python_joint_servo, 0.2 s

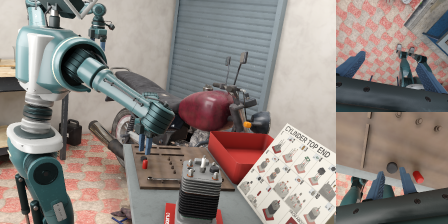R joints 52 55 -74 124 -117 89 -119, 343 -205 60, 0 -1 -100, 10 -100 1, 33. L joints -9 120 26 112 123 -92 32, 356 348 370, 0 0 -100, 0 -100 0, 110. Torso joints 486. Base. Camera -396 -1345 592, 57 78 -26, 82 -56 12
right.servo_j([0.909, 0.955, -1.299, 2.160, -2.036, 1.550, -2.078])
right.gripper.move(0.033)
left.servo_j([-0.160, 2.093, 0.457, 1.959, 2.146, -1.601, 0.563])
left.gripper.move(0.110)
torso.move(0.486)
base.move(0.000, 0.000, 0.000)

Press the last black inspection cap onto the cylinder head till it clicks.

right.servo_j([0.907, 0.957, -1.298, 2.160, -2.037, 1.546, -2.076])
